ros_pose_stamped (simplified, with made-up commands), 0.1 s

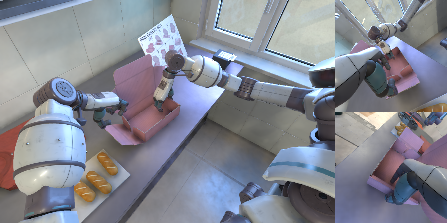R 732 9 27, 2 -17 -99, -8 98 -17, 26, tips 22 24 153, 22 87 154, 9 54 93. L 710 306 170, 1 -14 -99, -7 99 -14, 21, tips 24 -29 133, 25 -87 136, 9 -54 93. Camera 237 505 738, 47 -49 -73, -69 -72 4
right_pose: {position: {x: 0.7320, y: 0.0092, z: 0.0274}, orientation: {x: -0.038, y: 0.996, z: -0.085, w: 0.008}}
right_gripper: {position: 0.0258}
right_thumb: {thumb_x: 0.0216, thumb_y: 0.0243, thumb_z: 0.1533}
right_index: {index_x: 0.0224, index_y: 0.0869, index_z: 0.1535}
right_middle: {middle_x: 0.0085, middle_y: 0.0540, middle_z: 0.0933}
left_pose: {position: {x: 0.7098, y: 0.3064, z: 0.1695}, orientation: {x: -0.034, y: 0.997, z: -0.070, w: 0.003}}
left_gripper: {position: 0.0210}
left_thumb: {thumb_x: 0.0241, thumb_y: -0.0290, thumb_z: 0.1335}
left_index: {index_x: 0.0252, index_y: -0.0869, index_z: 0.1355}
left_middle: {middle_x: 0.0087, middle_y: -0.0539, middle_z: 0.0930}

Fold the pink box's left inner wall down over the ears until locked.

right_pose: {position: {x: 0.7318, y: 0.0090, z: 0.0138}, orientation: {x: -0.039, y: 0.996, z: -0.086, w: 0.005}}
right_gripper: {position: 0.0268}
right_thumb: {thumb_x: 0.0214, thumb_y: 0.0254, thumb_z: 0.1530}
right_index: {index_x: 0.0219, index_y: 0.0914, index_z: 0.1550}
right_middle: {middle_x: 0.0083, middle_y: 0.0547, middle_z: 0.0941}
left_pose: {position: {x: 0.7110, y: 0.3064, z: 0.1679}, orientation: {x: -0.034, y: 0.997, z: -0.069, w: 0.002}}
left_gripper: {position: 0.0214}
left_thumb: {thumb_x: 0.0243, thumb_y: -0.0290, thumb_z: 0.1336}
left_index: {index_x: 0.0256, index_y: -0.0872, index_z: 0.1354}
left_middle: {middle_x: 0.0087, middle_y: -0.0539, middle_z: 0.0927}
